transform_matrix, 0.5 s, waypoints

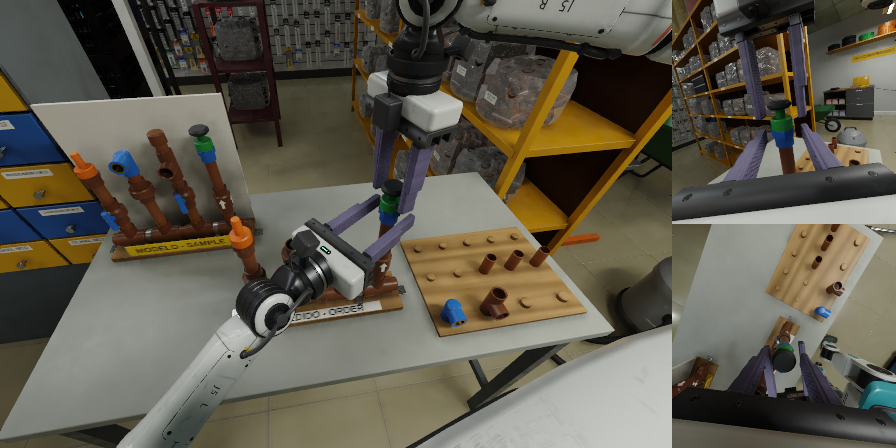R 444 -267 309, 1 0 -100, -100 -8 -1, 60. L 444 -269 264, 35 -94 0, -94 -35 0, 62. Base. Head -24 45. Camera 144 -33 606, 65 -29 -71, -41 -91 0
right matrix: 0.076 -0.997 0.006 0.444 -0.997 -0.076 0.003 -0.267 -0.003 -0.006 -1.000 0.309; gripper: 0.060
left matrix: 0.004 -0.938 0.347 0.444 0.002 -0.347 -0.938 -0.269 1.000 0.005 0.001 0.264; gripper: 0.062
base: 0.000 0.000 0.000
head: -0.417 0.786

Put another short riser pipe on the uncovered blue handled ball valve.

right matrix: 0.080 -0.997 0.009 0.440 -0.997 -0.080 0.003 -0.289 -0.002 -0.009 -1.000 0.340; gripper: 0.054
left matrix: 0.002 -0.938 0.347 0.419 0.002 -0.347 -0.938 -0.182 1.000 0.002 0.001 0.262
head: -0.415 0.785
